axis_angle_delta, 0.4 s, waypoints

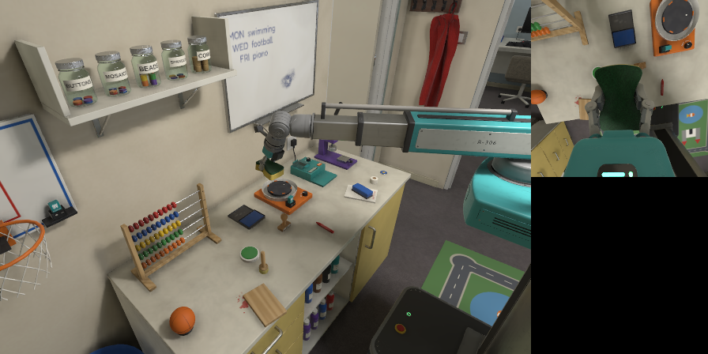R 732 345 376, 39 -6 -92, -13 -99 1, 39. Camera 60 1060 955, 58 -61 -54, -74 -67 -4

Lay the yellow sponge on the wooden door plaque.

position: -5.7 7.7 -0.1; rotation: 0.11 0.74 -0.66 1.8; gripper: 3.7
